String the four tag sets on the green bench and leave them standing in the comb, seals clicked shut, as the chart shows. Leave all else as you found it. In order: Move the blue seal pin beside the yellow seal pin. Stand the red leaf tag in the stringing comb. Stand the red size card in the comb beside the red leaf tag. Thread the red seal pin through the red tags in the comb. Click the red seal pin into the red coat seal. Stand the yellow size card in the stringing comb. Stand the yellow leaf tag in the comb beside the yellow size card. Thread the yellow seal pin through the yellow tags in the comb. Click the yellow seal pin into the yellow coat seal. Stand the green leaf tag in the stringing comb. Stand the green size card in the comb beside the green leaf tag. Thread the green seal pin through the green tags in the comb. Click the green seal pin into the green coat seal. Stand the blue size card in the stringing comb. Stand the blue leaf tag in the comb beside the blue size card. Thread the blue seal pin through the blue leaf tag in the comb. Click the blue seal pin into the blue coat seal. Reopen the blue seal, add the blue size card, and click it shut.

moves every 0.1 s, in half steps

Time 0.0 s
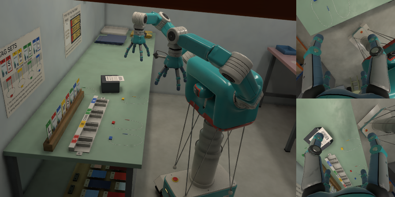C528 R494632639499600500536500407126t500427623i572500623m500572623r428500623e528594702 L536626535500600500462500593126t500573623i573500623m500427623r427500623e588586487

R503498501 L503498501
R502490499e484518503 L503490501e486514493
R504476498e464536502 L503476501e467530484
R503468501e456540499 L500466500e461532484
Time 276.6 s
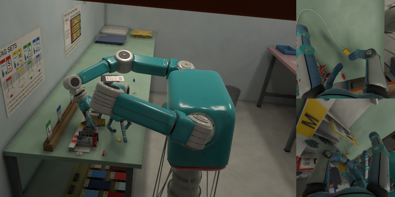C528 R453679529555583489583444494000t500494610i575500622m500506611r424500622e478623581 L480686515500600500591500541024t500518611i597500608m500481612r405500610e475607447

L501530502
L501536502503502501500
L501534502
L502526499
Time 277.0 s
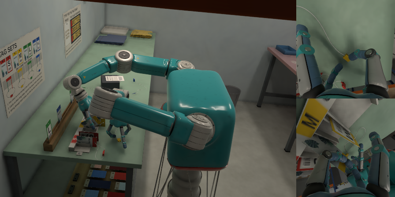C528 R453679529555583489583444494000t500494610i575500622m500506611r424500622e478623581 L480694515500600501592500540024t500518611i597500608m500481612r405500610e474611449

R503496501 L500520500
L502518499
L502512499
L501508502
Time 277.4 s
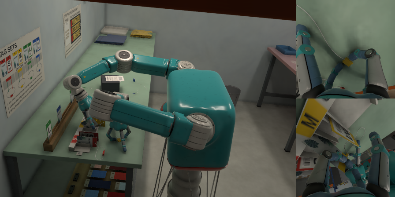C528 R453679529555583489583444494000t500494610i575500622m500506611r424500622e478623581 L480698515500600501592500540024t500518611i597500608m500481612r405500610e473614449

hold
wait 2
Lt500495500m500505500r499500499
hold
Lt500495500m500505500
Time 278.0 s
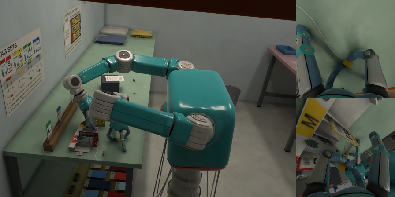C528 R453679529555583489583444494000t500494610i575500622m500506611r424500622e478623581 L479698515500600501592500540017t500515611i597500608m500484611r406500610e473614450

Lt500496500m500505500r498500498
Lt500496500m500505500
Lt500498500m500503500
L502498499t500499498i499500501m500503497r498500498
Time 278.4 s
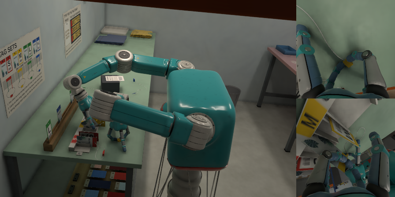C528 R453679529555583489583444494000t500494610i575500622m500506611r424500622e478623581 L479698515500600501592500540011t500512612i597500608m500488612r406500610e473614450

Lt500497497i495500504m500506495r501500500
Lt500495495m500509493r504500503
Lt500495496i495500504m500508495r505500504
Lt500495497i495500504r505500504
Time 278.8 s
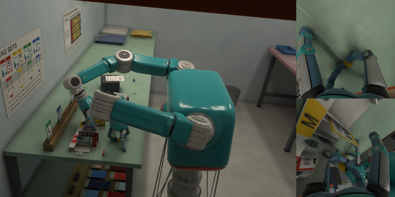C528 R453679529555583489583444494000t500494610i575500622m500506611r424500622e478623581 L480698515500600500592500540010t500512610i592500612m500489610r409500613e473614449

Li495500504r505500504
L501492502i495500504r505500504
L502480499i494500504
Rm500495497 L501468497505492502500
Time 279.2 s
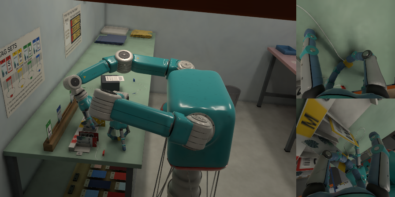C528 R453679529555583489583444494000t500494610i575500622m500506611r424500622e478623581 L480697515500600500592500540010t500512610i587500616m500489611r413500616e474613449

L498460496514476503500i494500504r502500502
L495460493524460505500i494500503
L494464492532446508500
L494468492536440509500e509474444
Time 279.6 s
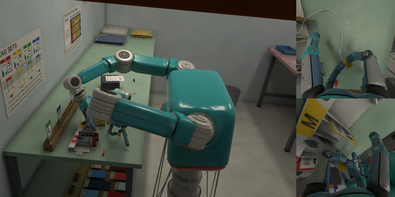C528 R453679529555583489583444494000t500494610i575500622m500506611r424500622e478623581 L478689514494598516577494564010t500511610i580500620m500489611r416500618e474608439

L494470492539438510500i496500502e509480444
L492474492540438512500e505500450
L491480495541438509500
L488482497541436509500
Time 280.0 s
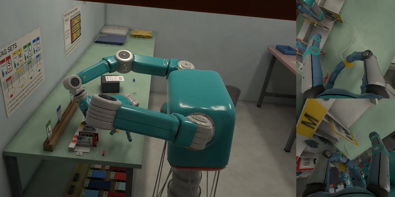C528 R453679529555583489583444494000t500494610i575500622m500506611r424500622e478623581 L476683513473589537541476588010t500511610i577500621m500489611r417500619e476608428

L484484498541436509500
L480488498543436508500
L476490499544436507500
L470492502544436507500
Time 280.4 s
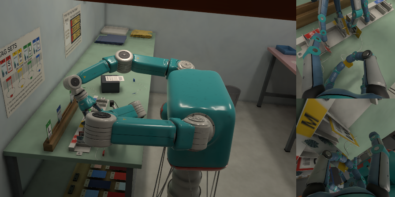C528 R453679529555583489583444494000t500494610i575500622m500506611r424500622e478623581 L471681513448573544500449586010t500511610i576500622m500489611r417500619e473621425

L467494503544436505500e492568523
L465498504543436504500e494564533
L466500506543434504500
L466500508543436504500e499552555
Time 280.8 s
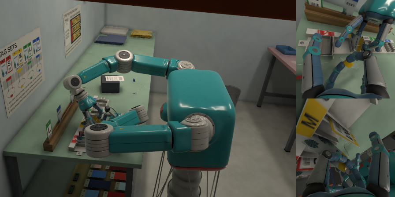C528 R453679529555583489583444494000t500494610i575500622m500506611r424500622e478623581 L461680513424556532463422550010t500511610i576500622m500489611r417500619e472637431

L469500513541438504500e498518566
L472502516536442504500e498496572
L475504519529452503500e501488569
L479504517520464502500e503486558
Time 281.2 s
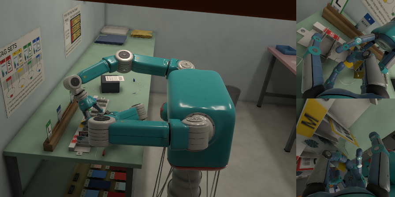C528 R453679529555583489583444494000t500494610i575500622m500506611r424500622e478623581 L454681517413548512453412512010t500511610i576500622m500489611r417500619e472638445

L484502513513476501500e504492540
L491500508507486501500e502498521
hold
hold
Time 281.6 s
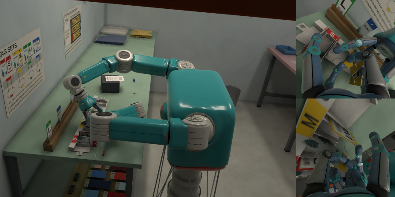C528 R453679529555583489583444494000t500494610i575500622m500506611r424500622e478623581 L452682518412547506453412504010t500511610i576500622m500489611r417500619e472636451

hold
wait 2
Rt500507493i502500500m500493495r499500499 L498494501497502499500t500494496i501500499m500510494e500486504
Rt500512488i503500499m500485488r497500499 L494492500494502500500t500489491i502500499m500517486r497500498e500478506
Rt500516484i502500499m500479481r498500499 L492490501492502501500t500484487m500523479e500474506
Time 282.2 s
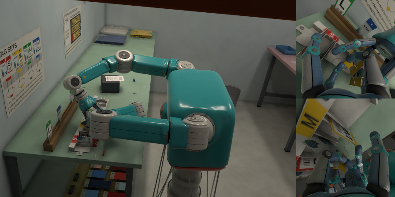C528 R453679529555583489583444494000t500494610i577500621m500506610r424500621e478623581 L451681518412547505453412506009t500511610i577500621m500489611r417500619e472634452

Rt500516483i499500500m500479480r499500500 L494490502491502499500i501500500r498500499e500472511
Rt500517483m500478480r502500501 Li499500501
L500496500i498500501m500524478
Rm500478479
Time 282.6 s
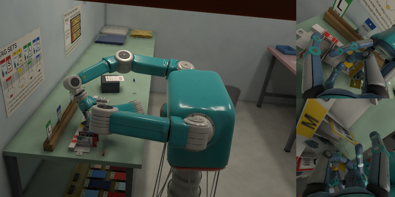C528 R453679529555583489583444494000t500495611i576500621m500506611r423500621e478623581 L450680518412548504453412510009t500511610i577500621m500488611r415500618e472630453

hold
hold
hold
hold
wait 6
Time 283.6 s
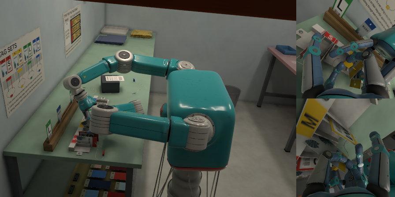C528 R453679529555583489583444494000t500495611i576500621m500506611r424500622e478623581 L450680518412548504453412510009t500511610i576500622m500488611r415500617e472630453

L502496504e502494504
R501498497 L502496506e503482512
R501498497 L504496505e502482510
L502498504e502486510
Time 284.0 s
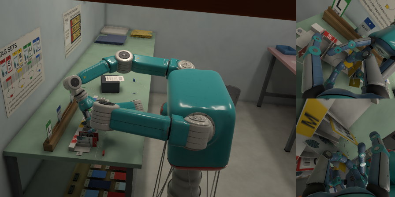C528 R453679528555583489583444494000t500495611i576500621m500506611r424500622e478623581 L451680519412548504453412510009t500511610i576500622m500488611r415500617e473628455

L502498504e503484512
L503498507e503484512
L503496507e504484514
L503498507e504486514
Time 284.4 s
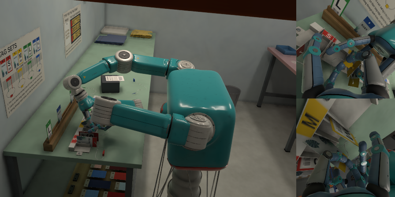C528 R453679529555583489583444494000t500495611i576500621m500506611r424500622e478623581 L451680520412547504453412510009t500511610i576500622m500488611r415500617e473624457

L503498507e504486514
L503496507500502500500e505484511
hold
hold
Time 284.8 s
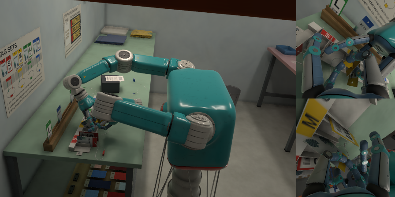C528 R453679529555583489583444494000t500495611i576500621m500506611r424500622e478623581 L451680521412547505453412510009t500511610i576500622m500488611r415500617e474621459

L503500503
hold
hold
hold
R500496496 L502496506e503492507
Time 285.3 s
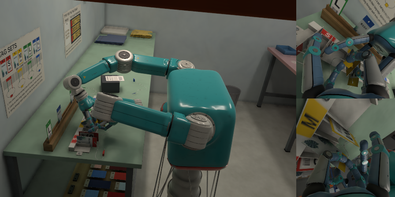C528 R453679529555583489583444494000t500495611i576500621m500506611r424500622e478623581 L451680521412548505453412510009t500511610i576500622m500488611r415500617e474621459

L504496509e504488516
R501496493 L505498513e505490517
L505498513e507488521
R502490488 L504492514
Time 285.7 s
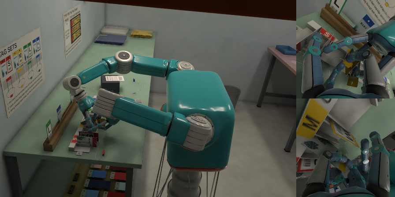C528 R453680529555583489583444494000t500495611i576500621m500506611r424500622e478624581 L450681522412547504453412510009t500511611i576500622m500488611r415500617e475618462

L508496514
hold
hold
hold
hold
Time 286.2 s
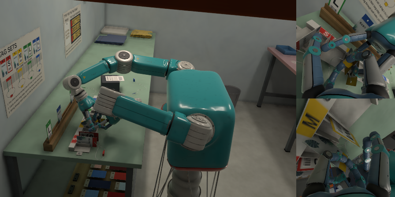C528 R453679528555583489583444494000t500495611i576500621m500506611r424500622e478623581 L451680523412547504453412510009t500511611i576500622m500488611r415500617e475618463

R501496493 L504498505
R502496495 L504496500
R503496497 L503496497
L502496495
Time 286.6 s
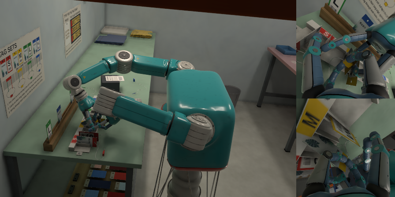C528 R453679528555583489583444494000t500495611i576500621m500506611r424500622e478623581 L451680522412547505453412510009t500511611i576500622m500488611r415500617e475618462

hold
L502498495
R501498502
hold
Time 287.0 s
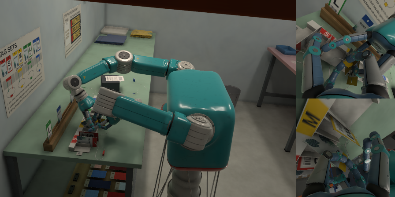C528 R453679528555583489583444495000t500495611i576500621m500506611r424500622e478623581 L451680522412547505453412510009t500511611i576500622m500489611r415500617e475618462

hold
hold
R501498502494504500500 L503498501
R502498504489508500500t500513487i499500500m500482485r501500500 L502498504
R503496503492506501500t500505496i499500500m500493496
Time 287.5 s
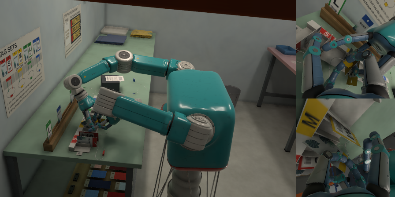C528 R453679528555582485583444495000t500495611i576500621m500506611r424500622e478624584 L451680522412547505453412510009t500511611i576500622m500489611r415500617e475618462

R502496499t500499500i501500500m500501500r499500500
Rt500498500i501500500m500502500r499500500
Rt500496500m500504500
Rt500495500m500505500
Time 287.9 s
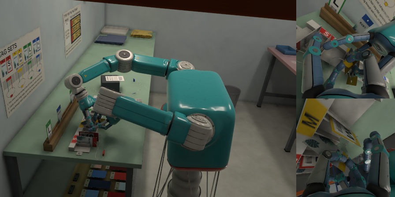C528 R453679528554582482583444494001t500493611i577500621m500508611r423500622e478624585 L451680522412548505453412510009t500511611i576500622m500488611r415500617e475618462

Rt500493500i509500495m500505500r491500495
Rt500494500i513500492r488500493
Rt500495500i514500492r489500493
Rt500496500i512500492r489500493
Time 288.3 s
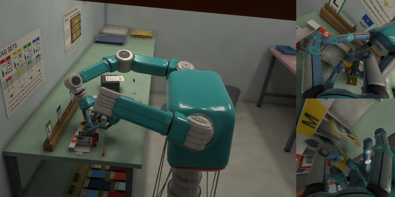C528 R453679528554582482583444494012t500487611i587500615m500512611r415500617e478624585 L451680522412547505453412510009t500511611i576500622m500488611r415500617e475618462

Rt500498500i508500494r493500495
R499492503498502501500r492500494
R494486507496504500500i502500498r493500494
R493484509494504500500t500501501i502500498r495500496
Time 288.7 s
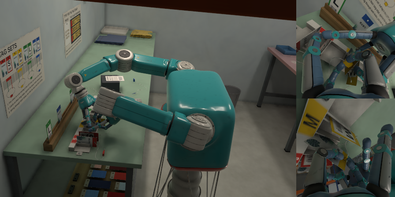C528 R452678529554582480583444494014t500485611i594500611m500512611r406500610e478623586 L451680522412548505453412510009t500511611i576500622m500488611r415500617e475618462

R494486511494504502500t500502500i503500497m500501500r498500498
R493482520496504506500t500502500 L501496493
R491474536498504512500 L501496487
R495460565501504523500 L500496480
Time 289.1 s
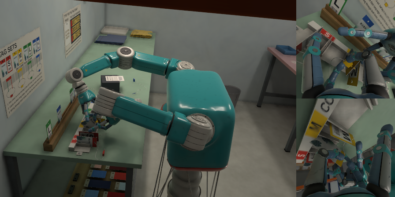C528 R450674534549584476585448493013t500487611i594500611m500513611r404500609e480620592 L451680521412547505453412510009t500511611i576500622m500488611r415500617e475618461

R503452590502504532500 L500494474
R517452601504502535500e552436608 L499486468
R526458602506498534500e567442606 L500478465
R531460600506496534500e575454601 L505478472499498492500
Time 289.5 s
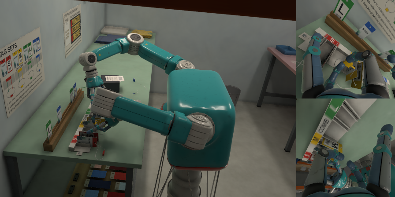C528 R452665555526594478596472491013t500487611i594500611m500513611r404500609e491607616 L451678514412548505453412510009t500511611i576500622m500488611r415500617e474615455

R532462602505496533500e584466595 L514484481499498481500
R530458602503496533500e595472590 L526494494499496468500
R530458602504498535500 L536504504497494456500
R528460603506498534500 L543510508496496450500
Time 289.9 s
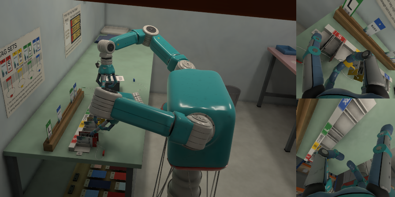C528 R458657578500598481600499493013t500487611i594500611m500513611r404500608e512601636 L456678512426567502434426510009t500511611i576500622m500488611r415500617e474612450

R529462599505498533500 L541514509498496449500
R525468579503496527500 L534520508500496448500
R517476556501498519500 L527526508500496448500
R508488529502500510500 L521532509500498448500
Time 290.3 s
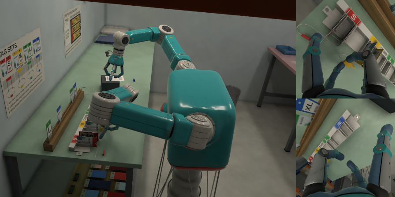C528 R463651595479596483598520494013t500487611i594500611m500513611r404500608e532602647 L464683514457590499410457508009t500511611i576500622m500488611r415500617e473617446

L517538508502500449500
L512538508502500449500
L512534508500500454500
L509532507500500470500
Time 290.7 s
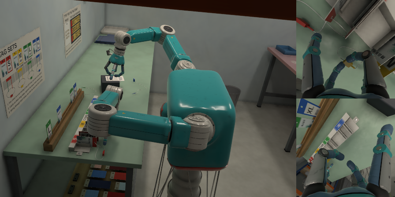C528 R463650596478596484598521494013t500487611i594500611m500513611r404500608e533602648 L467691516490600500401490507009t500511611i576500622m500488611r415500617e472627445

R503496501 L505528502501500487500
L502520499500500496500
L502512499t500488490i499500500m500519484
Lt500496497i499500500m500508495e500496500
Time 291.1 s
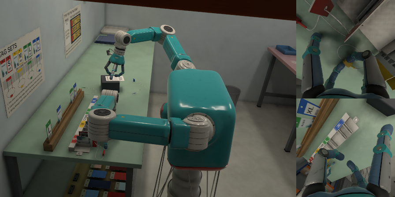C528 R463650597478596484598521494013t500487611i594500611m500513611r404500608e533602648 L469697517501600500400501507009t500511611i578500621m500489611r415500617e472631446

Lt500501500i499500501m500499500
Lt500502500m500498500
Lt500504500m500496500
Lt500504500m500496500
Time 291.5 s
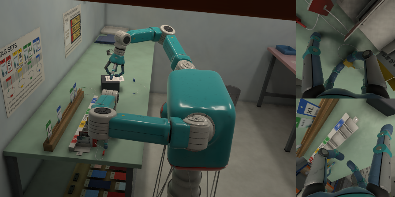C528 R463650597478596484598521494013t500487611i594500611m500513611r404500608e533602648 L469697517501600499400501507014t500513611i578500621m500486611r415500617e472630446

Lt500505500i508500495m500496500r495500496
Lt500503500i510500494r494500496
Li518500487r494500495
Li515500488r493500494
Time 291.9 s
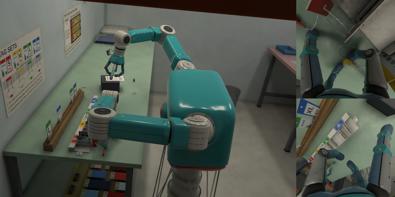C528 R463650597478596484598521494013t500487611i594500611m500513611r404500608e533602648 L469697516501600500400501507022t500518611i587500616m500483611r410500614e472630446

L500494500i511500491r494500495
L504480500i504500497r495500496
R502498499 L508460499
L511432500r499500499
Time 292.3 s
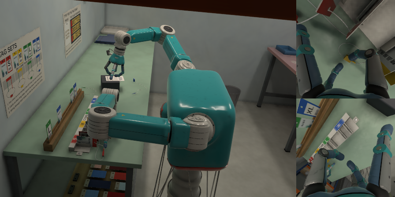C528 R463650597478596484598521494013t500487611i594500611m500513611r404500608e533602648 L469693516501600500400500507022t500518611i597500607m500483611r404500609e472628445

L511416500
L506442500
L504478498
hold
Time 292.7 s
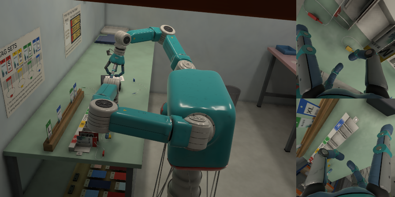C528 R463650597478596484598521494013t500487611i594500611m500513611r404500608e533602648 L471682516501600500400500507022t500518611i597500608m500483611r404500609e472622444

hold
hold
hold
hold
hold
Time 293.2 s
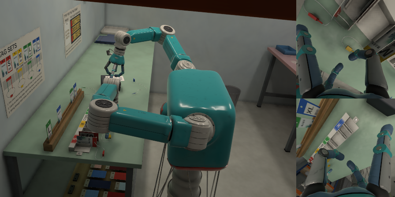C528 R463650597478596484598521494013t500487611i594500611m500513611r404500608e533602648 L471682516501600500400501507022t500518611i597500608m500483611r404500609e472622444

hold
hold
hold
hold
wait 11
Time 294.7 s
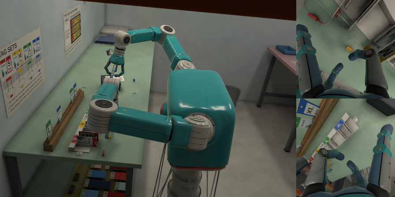C528 R463650597478596484598521494013t500487611i594500611m500513611r404500608e533602648 L471682516501600500400501507022t500518611i597500608m500483611r404500609e472622444

hold
hold
L486512504481498501500t500497500m500504500
L473526507463496500500t500498499m500504498
L471528508459496500500t500493496i498500502m500512493r503500503
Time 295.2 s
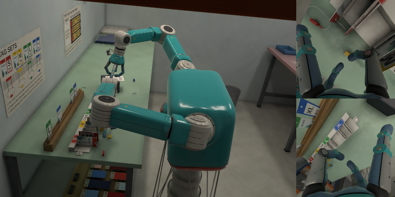C528 R463650597478596484598521494013t500487611i594500611m500513611r404500608e533602648 L467686517501598483400502505017t500516610i597500608m500486611r404500609e473622453

L472524505464496502500t500499500i499500500m500502499r499500500
L473514503479498502500t500495497i498500501m500508495r503500502
L477504501t500500503i501500499m500497504r499500499
L482498499t500498500i502500499m500503500r500500499
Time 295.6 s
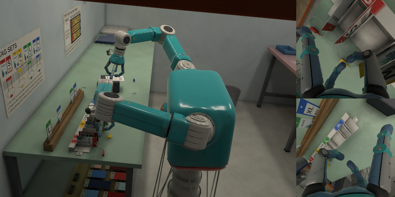C528 R463650597478596484598521494013t500487611i594500611m500513611r404500608e533602648 L461689517501595470400502503008t500512610i593500611m500491609r407500611e475624464

L489498500t500501503i502500498m500495504r498500498
L503498501t500501501i503500497r497500497
L512496502i502500498m500496502r498500498
L514484507507500501500r496500496
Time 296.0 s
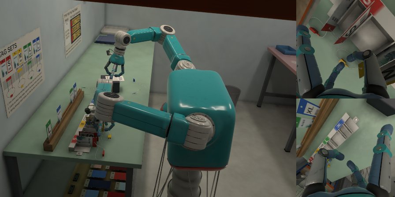C528 R463650597478596484598521494013t500487611i594500611m500513611r404500608e533602648 L461689517501595470400502503012t500513611i596500609m500487611r408500612e475624464

L512472519515500500500
L512460538526500500500
L514456559535498500500
L517472575539498501500
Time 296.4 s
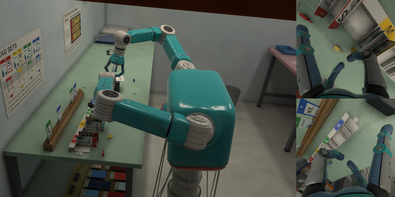C528 R463650597478596484598521494013t500487611i594500611m500513611r404500608e533602648 L464681528500600492400500503013t500513611i596500609m500487611r408500612e475621462

L517494586542498497500
L512520584542498495500
L505536574540498496500
L498534551532498498500
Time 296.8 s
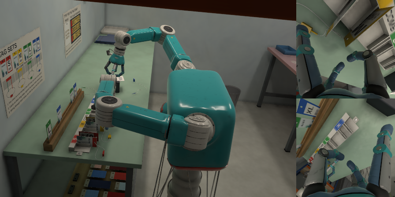C528 R463650597478596484598521494013t500487611i594500611m500513611r404500608e533602648 L465686546503598522400502502013t500513611i596500608m500487611r408500612e475628463

L493526529521498498500
L486514513
L480504504
L481498501
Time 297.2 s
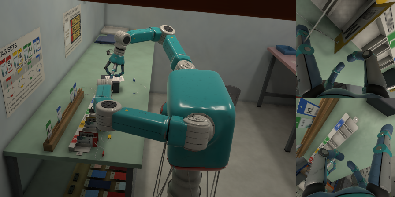C528 R463650597478596484598521494013t500487611i594500611m500513611r404500608e533602648 L462689549503596528400503501013t500513611i596500608m500487611r408500612e475633464

L487496499
L500496500
L511494500
L516472491496500506500
